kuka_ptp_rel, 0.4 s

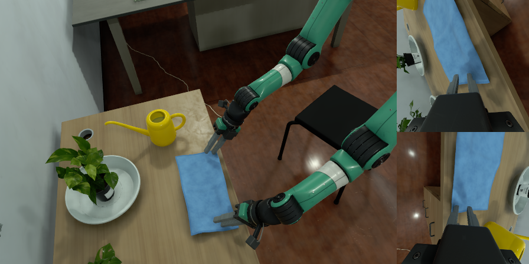R joints -21 26 58 -10 -51 -65, 503 -38 775, 56 8 -83, 83 -1 56, 20. L joints 15 31 43 41 -45 -154, 540 225 777, 63 -32 -71, -63 32 -71, 20. Torso joints 294. Base. Camera 597 574 1681, -6 -61 -79, -97 23 -10

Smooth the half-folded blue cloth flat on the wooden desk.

R: PTP_REL {A1 -0.02, A2 -0.06, A3 0.10, A4 0.00, A5 -0.06, A6 0.01}
R: GRIP(19.8)
L: PTP_REL {A1 0.45, A2 -4.10, A3 7.29, A4 -1.73, A5 -2.73, A6 2.37}
L: GRIP(20.0)
